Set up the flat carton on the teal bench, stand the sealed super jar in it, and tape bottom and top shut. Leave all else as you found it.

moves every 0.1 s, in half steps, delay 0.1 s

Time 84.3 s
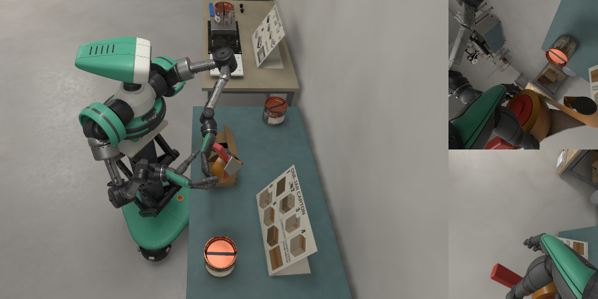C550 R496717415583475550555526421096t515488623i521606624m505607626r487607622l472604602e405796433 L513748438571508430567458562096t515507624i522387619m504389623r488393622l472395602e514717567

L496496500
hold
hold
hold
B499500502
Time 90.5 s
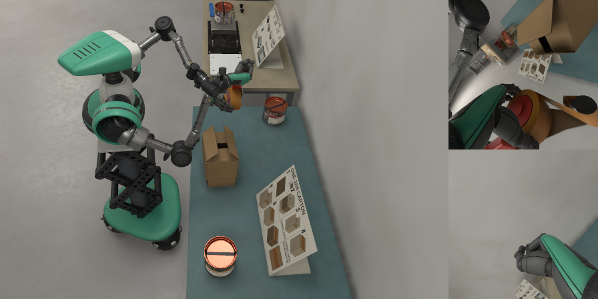C550 R537698542528476593594528479000t535567601i521542565m505539568r490537562l478536561e467777476 L523747538600508496507460591096t514508624i521388620m505390624r488394622l472395602e437718634

Rt498497501r499501496l499502491 Lt498493501i500504501m500502500r500501500
Rr500502495l499503490 Lt500501500i500499500m500499500r500499500
Rt498499500i500501500 Lt500501500i500499499m500499499r500498499l500499499
Rr500502494l500504489 Lt499501500i500498499m500498499r500498499l500498498
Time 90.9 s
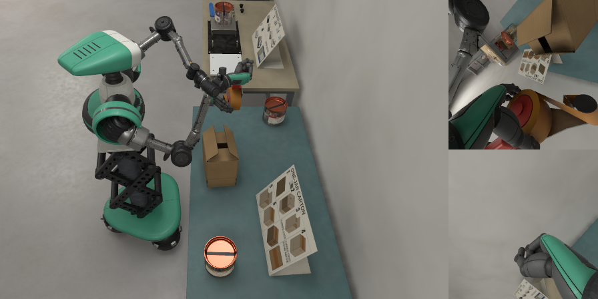C550 R537699542528476593594528479000t534563602i521542564m505540565r490537562l478535560e467777476 L523747538600508496507459591096t515511623i522386619m505388623r488393622l472396602e437717634

Rr500501494 Lt499501500i500498498m500498498r500497498l500496497
Rt499501500m500501499 L498500499t499505498i500494496m500495496r500494497l500493495
Rt500501500l499505489 Lt500514493i499488491m500494494r500490494l500489492
Rt500502499r500502494 Lt501521487i499487490m499485488r500489492l499486489
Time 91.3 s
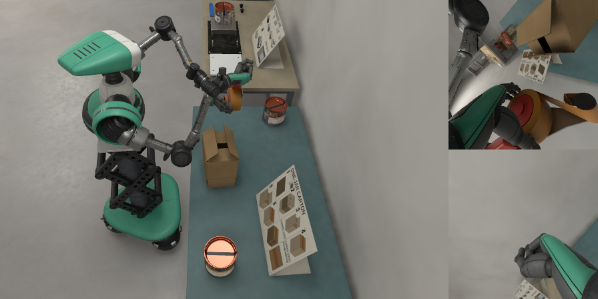C550 R537699542528476593594528479000t533564602i521542564m505540564r490537561l478535560e466777476 L523747538600508496507459591096t514517621i522379614m505384619r487387618l473392600e437717633

Lt501517489m499489492r500487490
Rt500502499r500502493l500504488 Lt498507494
Lt500502497m500499500r500494495l499495495
Rt501502499i500500499m501500499 Ll499496496
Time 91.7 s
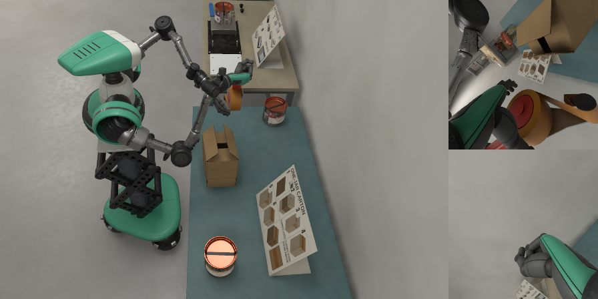C550 R537699542528476593594527479000t534565602i521542564m505540564r490537561l478535560e466777476 L523748538600508496507459591096t514532611i521370607m504373611r487374608l471381590e437717633

Rr500503493 Li500501501
Rl500504488 Li500503502
Rr500503492l500504487 Li500504503
Ri500499500m500500499
Rr500504492
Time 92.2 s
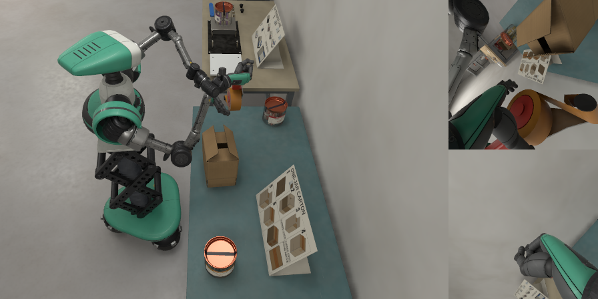C550 R537699542528476593594527479000t535565601i521542564m506540564r490537561l478535559e466777476 L523748538600508496507459591096t515533609i521374610m504373612r487373607l470378587e437717633

Rt499501500l500504487
Rm499500500 L499498502
Rr499504492l500504486
Rt499502499
Rm500501500
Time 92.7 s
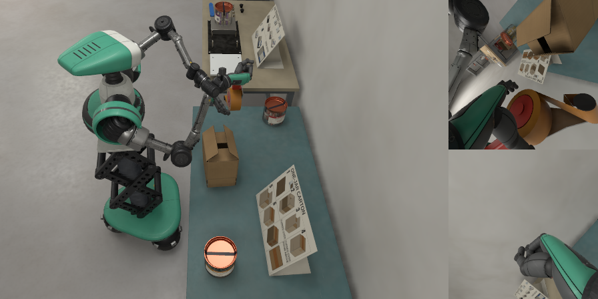C550 R537699542528476593594527479000t535565602i521542564m505540564r490537561l478535559e466777476 L523747538600508496507459591096t515533609i521374610m504373612r487373607l470378587e437717633

Rr500505491
hold
Ri500500499 L479500498
Rr499506491 L449500493
Ri500501500m500500499 L423498491
Rt499501499 L417498491
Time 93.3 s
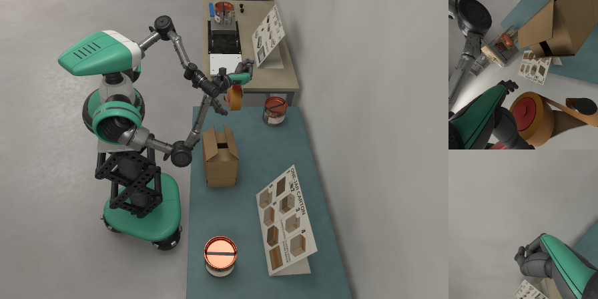C550 R537699542528476593594527479000t535565602i521542563m505541564r490537560l478535559e466777476 L517748537600508496507459591096t515533609i521374610m504373612r487373607l470378587e435717636

L436498492
Ri500499500l499504486 L469500496
hold
hold
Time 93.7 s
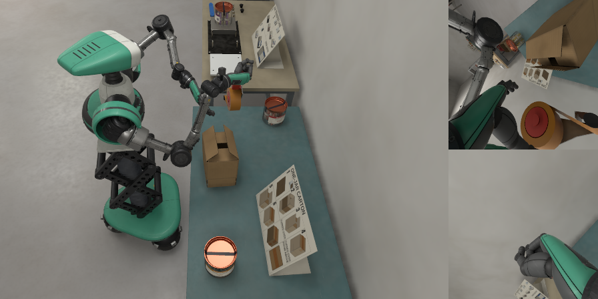C550 R537698542528476593594527479000t534566602i521542564m505540564r490537560l478534559e466777476 L506747536600508496507459591096t515533609i521374610m504373612r487373607l470378587e434718638

Rl500504486
L498498499
Rr500506490
L496498498
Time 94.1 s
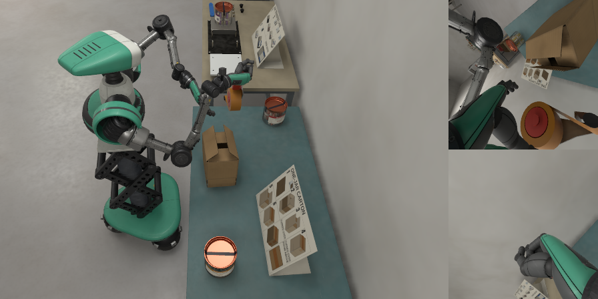C550 R537699542528476593594527479000t534565602i521542564m505540564r490537560l478534559e466777476 L506748536600508496507459591096t515533609i521374610m504373612r487373607l470378587e434718638

hold
Rl499504486
hold
hold
R494506458502500501500
